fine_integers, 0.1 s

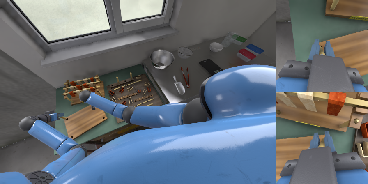R 578 206 106, 46 13 -88, 26 -97 0, 18. L 525 460 105, 47 -11 -88, -23 -97 0, 18. Base. Camera 92 -25 827, 47 -19 -86, -38 -92 0
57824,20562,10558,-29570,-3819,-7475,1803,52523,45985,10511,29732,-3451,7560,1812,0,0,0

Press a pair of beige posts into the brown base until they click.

57710,20507,9173,-29650,-3834,-7294,0,52591,45957,9117,29728,-3455,7549,0,-8,-14,0
